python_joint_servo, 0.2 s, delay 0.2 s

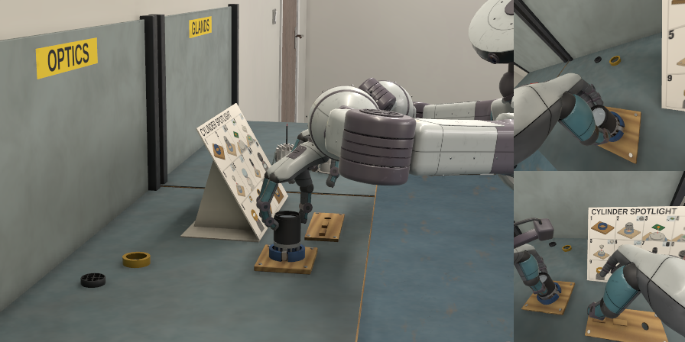R joints 111 43 -68 134 51 -76 99, 624 51 143, 0 54 -84, 100 0 1, 48, tips 21 11 153, 21 104 155, 8 55 93. L joints 138 58 -98 133 64 -106 118, 626 253 100, 1 -1 -100, -67 -74 0, 57, tips 22 -19 153, 33 -96 155, 9 -97 154. Torso joints 278. Base. Camera 149 1928 600, 30 -93 -22, -95 -31 1
right.servo_j([1.929, 0.744, -1.190, 2.336, 0.895, -1.318, 1.734])
right.gripper.move(0.048)
right.move_thumb(0.021, 0.011, 0.153)
right.move_index(0.021, 0.104, 0.155)
right.move_middle(0.008, 0.055, 0.093)
left.servo_j([2.405, 1.014, -1.703, 2.322, 1.111, -1.850, 2.066])
left.gripper.move(0.057)
left.move_thumb(0.022, -0.019, 0.153)
left.move_index(0.033, -0.096, 0.155)
left.move_middle(0.009, -0.097, 0.154)
torso.move(0.278)
base.move(0.000, 0.000, 0.000)

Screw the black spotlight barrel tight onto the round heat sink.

right.servo_j([1.933, 0.744, -1.187, 2.337, 0.899, -1.320, 1.734])
left.servo_j([2.416, 0.998, -1.713, 2.314, 1.123, -1.876, 2.090])
left.gripper.move(0.054)
left.move_thumb(0.022, -0.018, 0.153)
left.move_index(0.033, -0.093, 0.155)
left.move_middle(0.009, -0.096, 0.154)
torso.move(0.277)
